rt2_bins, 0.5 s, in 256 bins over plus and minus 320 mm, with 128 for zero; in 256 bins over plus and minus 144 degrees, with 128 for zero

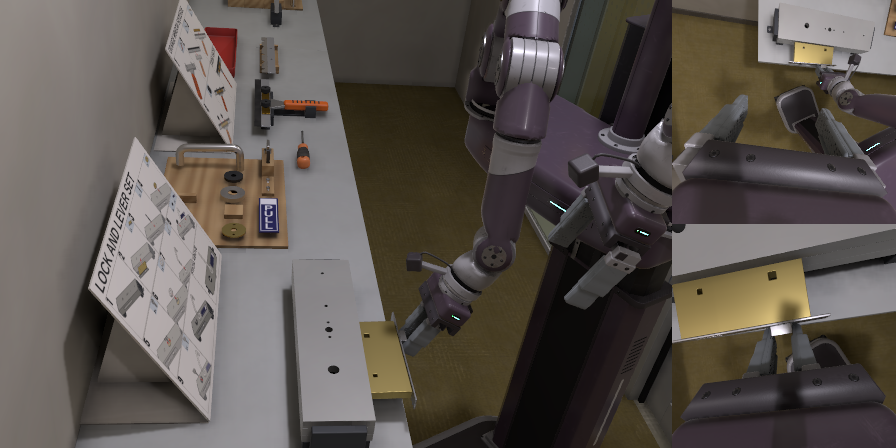R 355 10 47, 45 -19 -87, -40 -92 -1, 24. L 345 255 380, 22 -28 -93, -52 -84 13, 94. Base. Camera 971 681 879, -46 -69 -56, -86 50 8

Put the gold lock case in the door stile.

0 130 128 128 128 128 127 255 128 128 128 128 128 128 0 128 128 128
